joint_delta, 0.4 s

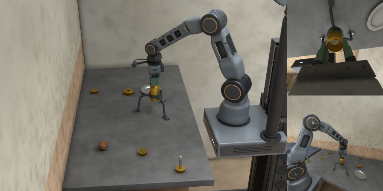R joints 33 17 109 0 54 -33, 413 -233 174, 1 -1 -100, 0 -100 1, 42. Torso joints 528. Base. Camera 558 1493 1069, -4 -87 -49, -100 7 -3

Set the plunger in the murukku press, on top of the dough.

R459444538500518541500 B500500500
